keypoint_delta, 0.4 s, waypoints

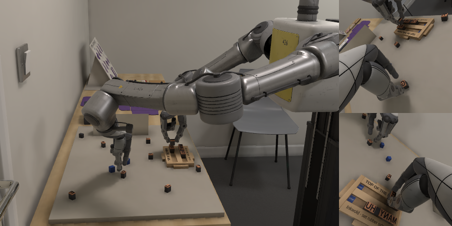R 24 493 1247, 1 100 0, -99 1 -11, 4, tips 16 36 134, 17 65 135, 7 47 74, -11 45 66. L -133 515 1079, 0 100 0, -29 0 -96, 10, tips 15 -32 135, 16 -69 136, 7 -47 80, -11 -43 71. Base. Camera 577, 1 31 95, 100 -3 0

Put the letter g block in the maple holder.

R501512498494501500503501501t500504499i500496499m500500500r500500500 L500500500500500501500500501t500500500i500500500m500500500r500500499 B500500500
